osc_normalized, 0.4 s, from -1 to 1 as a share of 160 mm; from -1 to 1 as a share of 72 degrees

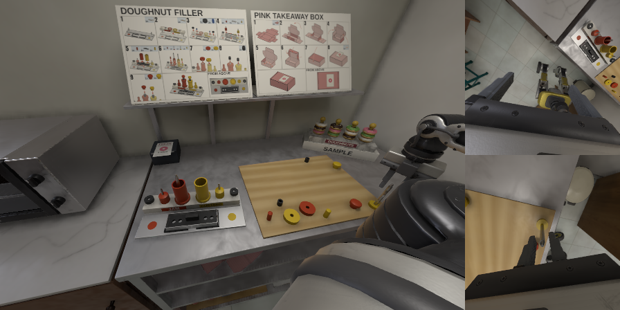R 72 -660 110, -1 0 -100, -100 1 1, 26. L 330 200 468, 0 0 -100, 0 -100 0, 110. Base. Head -38 36. Camera 109 -53 484, 64 -49 -59, -61 -79 0

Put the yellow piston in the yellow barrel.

[0.000, -0.003, -0.036, -0.002, -0.003, -0.005, 0.53, 0.000, 0.000, 0.000, 0.000, 0.000, 0.000, -1.00, 0.000, 0.000, 0.000, 0.000, 0.000]
